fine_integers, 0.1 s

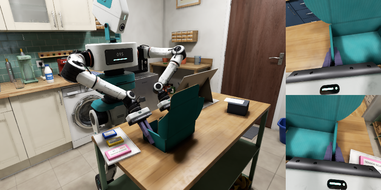R 579 -90 27, 70 7 -71, 7 -100 -2, 9. L 560 140 28, 70 8 -71, 8 -100 -3, 9. Base. Camera 1118 -525 504, -77 55 -32, 59 80 -4
57928,-8978,2662,-28571,-918,-11787,907,55997,13953,2846,-28522,-971,-11705,873,0,0,0

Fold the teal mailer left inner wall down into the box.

56836,-9026,7460,-29366,-831,-10051,3007,56134,13997,2746,-28750,-999,-11832,643,15,-2,1
